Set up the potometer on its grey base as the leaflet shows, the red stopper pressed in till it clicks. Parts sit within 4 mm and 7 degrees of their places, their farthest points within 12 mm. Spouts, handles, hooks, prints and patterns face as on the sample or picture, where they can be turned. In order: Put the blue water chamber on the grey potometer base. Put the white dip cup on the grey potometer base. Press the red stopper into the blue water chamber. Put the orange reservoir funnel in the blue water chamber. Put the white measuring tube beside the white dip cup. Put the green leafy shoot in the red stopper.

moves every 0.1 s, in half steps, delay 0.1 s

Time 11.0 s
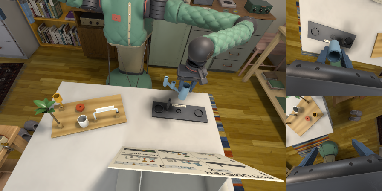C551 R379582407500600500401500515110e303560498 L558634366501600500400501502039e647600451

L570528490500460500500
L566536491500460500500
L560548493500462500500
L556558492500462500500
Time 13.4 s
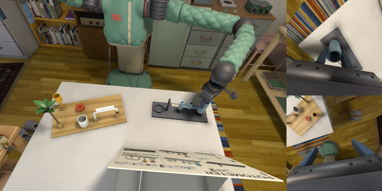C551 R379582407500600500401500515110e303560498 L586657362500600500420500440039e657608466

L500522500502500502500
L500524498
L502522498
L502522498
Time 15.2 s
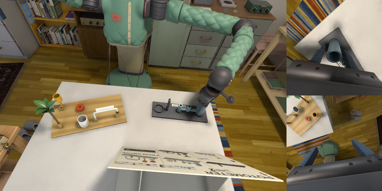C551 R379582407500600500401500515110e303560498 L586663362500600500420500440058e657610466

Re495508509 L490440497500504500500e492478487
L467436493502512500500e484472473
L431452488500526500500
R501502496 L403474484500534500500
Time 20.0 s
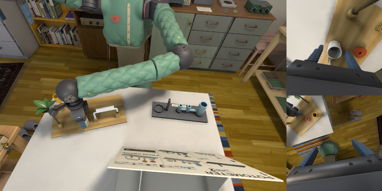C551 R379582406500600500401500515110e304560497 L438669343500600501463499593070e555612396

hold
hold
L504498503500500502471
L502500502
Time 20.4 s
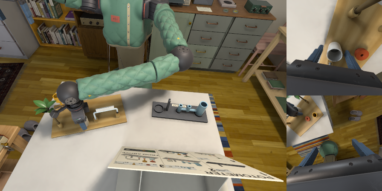C551 R379582406500600500401500515110e304560497 L437671343500600500463500593070e555613396

hold
hold
hold
hold
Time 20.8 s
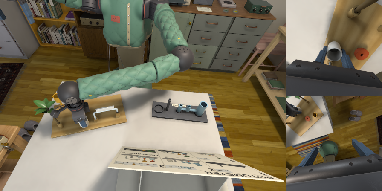C551 R379582406500600500401500515110e304560497 L438671343499600500463499593043e555613396

L502498500
L504488501e476486497
L504472503
L511444506
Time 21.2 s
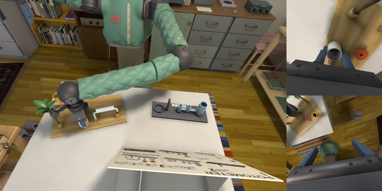C551 R379582406500600500401500515110e304560497 L437670343499600501463499593043e555612396

L519424507
L525404506e496448501
L531402509
L535398509
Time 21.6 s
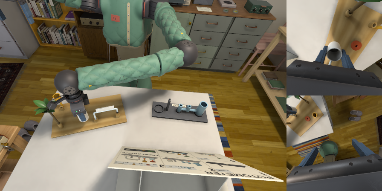C551 R379582406500600500401500515110e304559497 L440655344499600500463499593043e558604397

L537404511500502498500
L553410514e515452508
L568426518e536458513
L584450522e552476516
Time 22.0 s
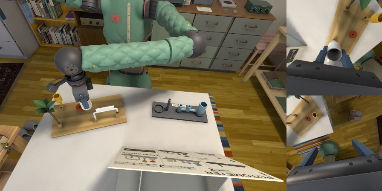C551 R379582406500600500401500515110e304560497 L449634346500600500464500593043e566594399

L595470526e564488519
L603486527e570496522
L605496527e575500527
L603502527e571502528
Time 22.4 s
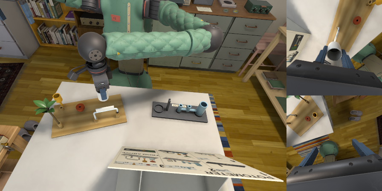C551 R379582406500600500401500515110e304560497 L469626351500600500464500593043e584591405

L601504527e572504533
L601510527e572508535
L601518527e573510539
L598532524
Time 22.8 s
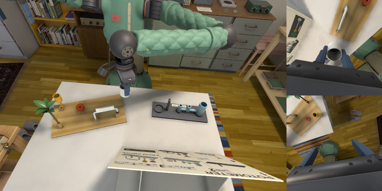C551 R379582407500600500401500515110e304560498 L491627357500600500464500593043e604593413

L594548524
L584564522
L572572519
L566580516e542524532
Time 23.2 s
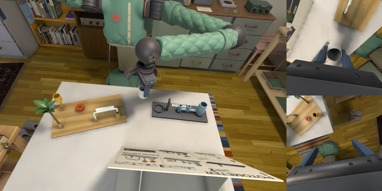C551 R379582407500600500401500515110e304560498 L511636363500600500464500593043e621599424

L564584515
L562584515
L557576514
L547562513
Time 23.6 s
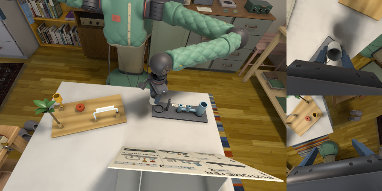C551 R379582407500600500401500515110e304560498 L524653366500600500464500593043e632607433

L533542507
L520526503
L510514501
hold
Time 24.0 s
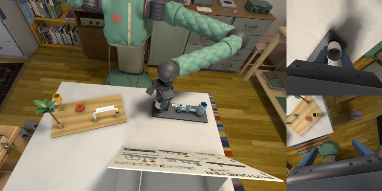C551 R379582407500600500401500515110e304560498 L532663368500600500464500593043e638611438

L502504498
hold
hold
L500510498
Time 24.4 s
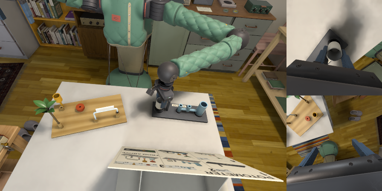C551 R379582407500600500401500515110e304560498 L532664368500600500464500593043e638611438

L501518496
L502524498500500502500
L502524498e495498493
L502522498
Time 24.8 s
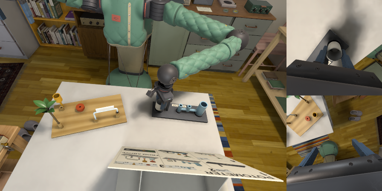C551 R379582407500600500401500515110e304560498 L532667368499600500464500593043e638612439

L500518498
L502514500
L502510500
hold
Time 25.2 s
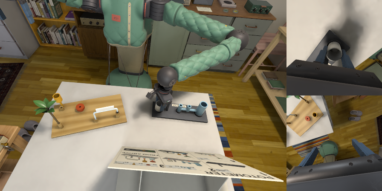C551 R379582407500600500401500515110e304560498 L532671368499600500464500593043e638613439

hold
L502504498
hold
L502504498500500500519
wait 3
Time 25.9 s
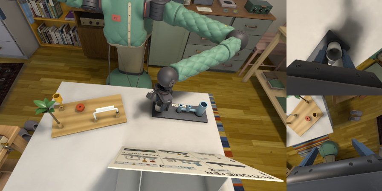C551 R379582407500600500401500515110e304560498 L532671368499600500464500593058e638613439

L500496498
L500482498
L496462499
L488440500
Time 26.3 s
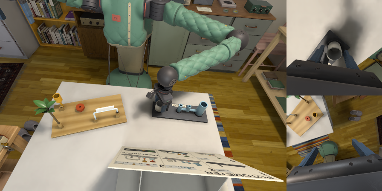C551 R379582407500600500401500515110e304560498 L532669368499600500464500593062e638612439

L464432499500498500500
L432440496500496500500e447468448
L410448495500496500500e431468435
L404454494500496500500e421472432
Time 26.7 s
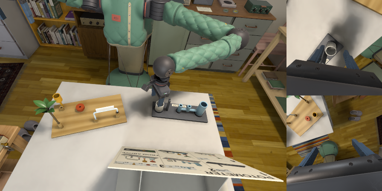C551 R379582407500600500401500515110e304560498 L524655368499600500463500593062e633608433

L404460496500496500500e417476433
L403466498500494500500e414472437
L399474497500494500508
L397482497500496500500
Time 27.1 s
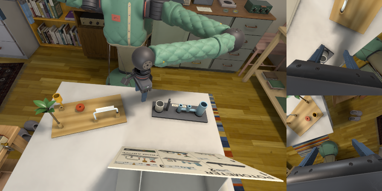C551 R379582407500600500401500515110e304560498 L503646367500600500459500591062e618602421

L395492497500496500500
L395498497500496500500e401486447
L395504497500496502500e396486450
L395510497500496502500e393492454
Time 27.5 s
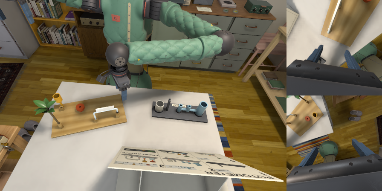C551 R379582406500600500401500515110e304560498 L480643366500600500456500590070e599600410

L397522497500494500500e393500458
L399532497500494500500
L403542498500496500500
L409550499500496502500
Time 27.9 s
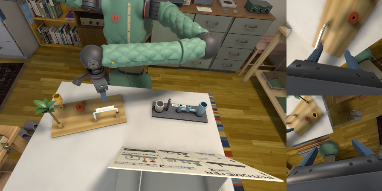C551 R379582406500600500401500515110e304560497 L457648366500600500453500588070e579600402

L411554499498496502500e397522475
L415558500498496502500e400522479
L429550502498496500500e409520485
L449540501500496500500e423522489
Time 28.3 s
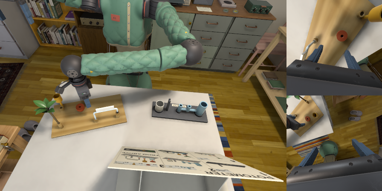C551 R379582406500600500401500515110e304559497 L437659365500600500450500587070e561605397

L470522500e448508494
L484512502e462502497
Le470506496
Re486512512 L500498502
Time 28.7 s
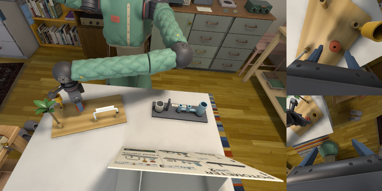C551 R379582406500600500401500515110e304560497 L428666365501600500449500586070e553608396

Le474500498
hold
hold
hold
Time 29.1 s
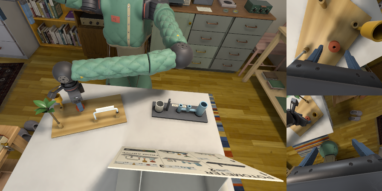C551 R379582406500600500401500515110e304561497 L428665365500600500449500586070e553608396

L502510500
L502516500500498502500
L502526502
L502534502
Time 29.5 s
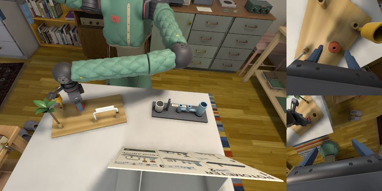C551 R379582406500600500401500515110e304561497 L428667365500600500448500586070e553609396

L504530501
L504520501
L502510502
hold
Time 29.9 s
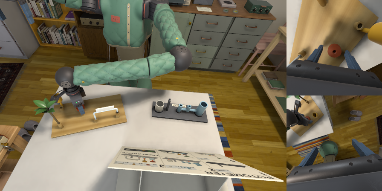C551 R379582406500600500401500515110e304560497 L428673365500600500448500585070e553613396

hold
L502500500500500500460
L502500500500500500460
L502500500500500500460
hold
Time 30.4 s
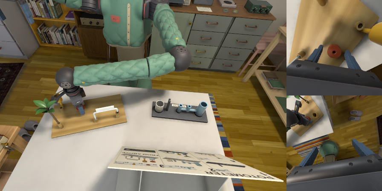C551 R379582406500600500401500515110e304560497 L428674365500600500448500585070e553613396

L502498502500500500469
hold
hold
L504488501
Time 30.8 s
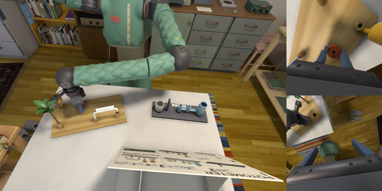C551 R379582406500600500401500515110e304560497 L428673365500600500448500585039e553613396

L508474501500498500500
L532460501500496500500e504476501
L561450501500492500500e530466504
L583444500500490502500
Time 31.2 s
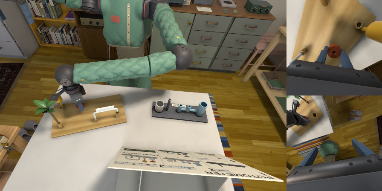C551 R379582406500600500401500515110e304560497 L430669365500600500447500585039e555610396

L593446501500488500500
L595448500500486500500
L593450499500486500500e556474516
L593452497500488500500e556474518
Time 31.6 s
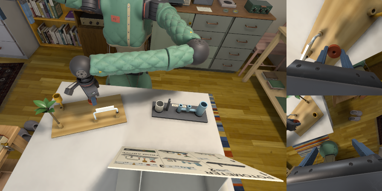C551 R380582407500600500401500515110e304560497 L449656365499600499439500580039e573605400

L593454497502488498500e559472523
L598460496502486498500
L599466498500488500500
L603474499500488500500
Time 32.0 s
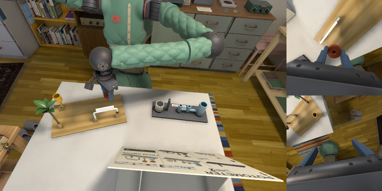C551 R379582406500600500401500515110e304561497 L470647364500600500432500573039e590600406

L607482499500486500500e569488536
L609490500500486498500e567490538
L611494500500488498500e565498540
L607502499500488500500e563506541
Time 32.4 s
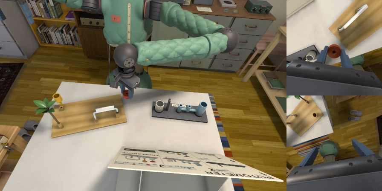C551 R379582406500600500401500515110e304561497 L493642364500600499425500566039e609599416

L607502499500488500500e564504546
L607502497502488500500e560498547
L606502497502488500500
L607502497500486498500
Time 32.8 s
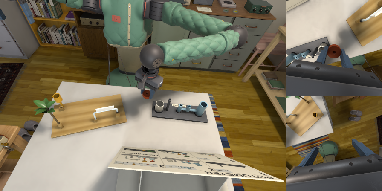C551 R379582407500600500401500515110e304561497 L516642364500600500419500559039e625600427

L605500499500486498500
L609502498500486500500e553502554
L607504497500488500500e549500554
L609504498500488500500e545502553
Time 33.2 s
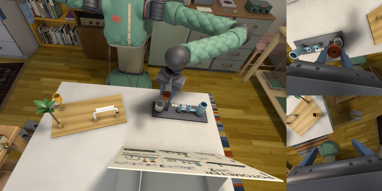C551 R379582407500600500401500515110e304561498 L539642363500600500414500550039e639602440

L607504497500488500500e539502550
L606508497500488498500
L608512495500486498500
L606518495500486500500
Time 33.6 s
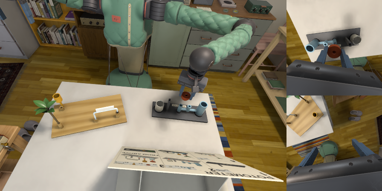C551 R379582407500600500401500515110e304562498 L562642363500600500409500542039e649604453

L600520496500488500500
L577520497500492500500
L557516498500494500500e511498520
L531510498
